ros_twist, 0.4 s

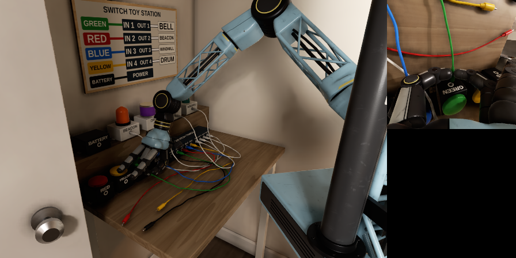R 490 516 35, -26 27 -92, -64 66 38, 2, tips 0 -11 158, 30 123 159, 0 15 160, -30 126 156. Base. Camera -346 504 528, 92 -17 -35, -18 -98 0

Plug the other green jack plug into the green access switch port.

twist: {linear: {x: 0.014, y: 0.013, z: 0.001}, angular: {x: 0.00, y: 0.00, z: 0.00}}
gripper: {position: 0.000}
thumb: {thumb_x: 0.000, thumb_y: 0.000, thumb_z: 0.000}
index: {index_x: 0.000, index_y: 0.000, index_z: 0.000}
middle: {middle_x: 0.000, middle_y: 0.000, middle_z: 0.000}
ring: {ring_x: 0.000, ring_y: 0.000, ring_z: 0.000}
cmd_vel: {linear: {x: 0.000, y: 0.000}, angular: {z: 0.000}}
